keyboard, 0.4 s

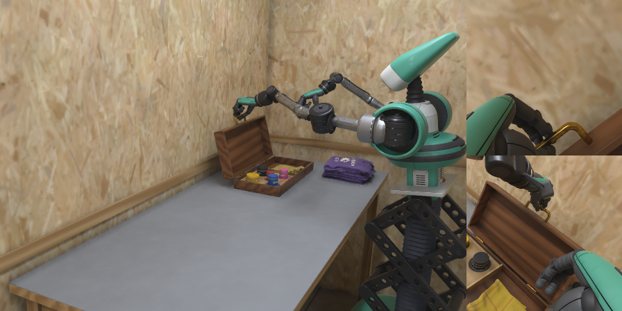R 353 409 2255, -17 97 -20, -98 -14 17, 31, tips 14 23 124, 24 70 125, 6 70 125, -10 41 66, -21 39 60. L 38 421 2212, -40 89 24, 75 46 -47, 0, tips 15 -40 124, 24 -54 125, 6 -52 124, -10 -40 60, -21 -40 54. Base. Camera 690, 1 26 96, 100 -2 0

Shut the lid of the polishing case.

L> d4 f1 s1 ring 0 -1 -3 little -1 -1 -3
